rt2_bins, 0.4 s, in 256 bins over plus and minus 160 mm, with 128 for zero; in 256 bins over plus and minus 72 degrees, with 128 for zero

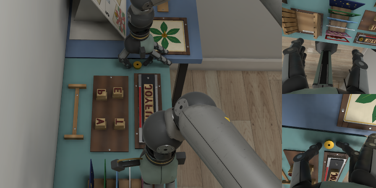R 468 -536 13, 0 0 -100, -99 -13 0, 37, tips 0 -29 145, 23 101 131, 0 26 147, -23 100 131. L 485 -28 251, 0 0 -100, 0 -100 0, 126, tips 0 76 145, 23 -74 147, 0 -74 147, -23 -74 147. Base. Camera 597 361 1214, -9 -54 -84, -99 9 5

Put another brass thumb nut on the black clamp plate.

0 128 128 128 128 128 128 208 128 134 128 128 128 128 128 124 128 128 128 128 128 128 128 128 128 128 0 128 128 128 128 128 128 128 128 128 128 128 128 128 128 128
